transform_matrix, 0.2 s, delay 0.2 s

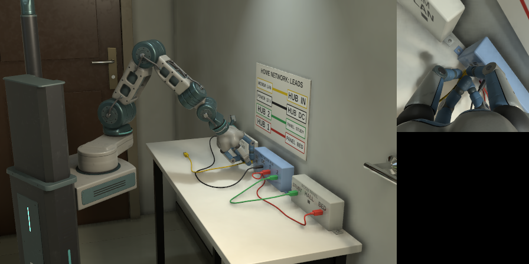R 490 -334 52, 51 -31 -81, -50 -86 2, 10, tips 0 -15 158, 23 0 157, 0 14 158, 12 0 137. Base. Camera -939 -1351 666, 72 63 -28, 66 -75 0
matrix: 0.701 -0.504 0.506 0.490 -0.398 -0.864 -0.309 -0.334 0.592 0.016 -0.805 0.052; gripper: 0.010; thumb: 0.000 -0.015 0.158; index: 0.023 0.000 0.157; middle: 0.000 0.014 0.158; ring: 0.012 0.000 0.137
base: 0.000 0.000 0.000

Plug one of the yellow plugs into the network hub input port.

matrix: 0.702 -0.495 0.511 0.493 -0.384 -0.868 -0.314 -0.337 0.599 0.024 -0.800 0.052; gripper: 0.000; thumb: 0.000 -0.009 0.155; middle: 0.000 0.001 0.151; ring: 0.011 0.000 0.137
